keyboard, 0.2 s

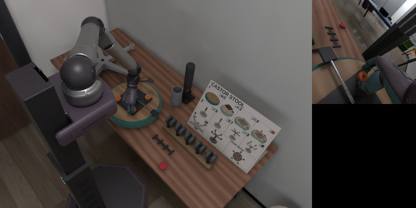R -122 1220 965, 0 100 0, -25 0 -97, 24, tips 15 26 124, 23 65 125, 6 66 125, -10 40 61, -21 39 55. Base. Camera 1307, 1 77 64, 100 -1 0

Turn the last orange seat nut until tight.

> e24 x15 ring 0 0 -1 little 0 0 -1
